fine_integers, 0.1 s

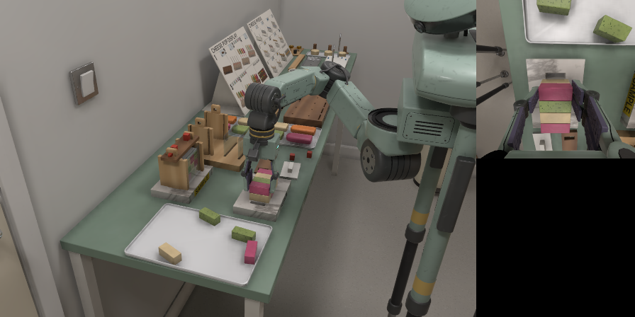R 539 42 74, 0 0 -100, 100 -1 0, 55. Base. Camera 287 972 694, 28 -83 -49, -95 -32 0
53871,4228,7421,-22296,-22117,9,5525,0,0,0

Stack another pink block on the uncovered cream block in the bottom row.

53873,4225,7227,-22290,-22102,36,6939,1,-16,0
